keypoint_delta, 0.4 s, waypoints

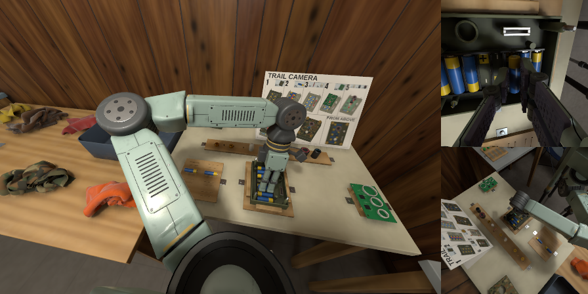R 154 441 256, -4 97 -25, -16 -26 -95, 13. Base. Camera 489, 0 71 70, 100 0 0

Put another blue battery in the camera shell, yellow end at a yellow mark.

R500502499500499497501502507 B500500500
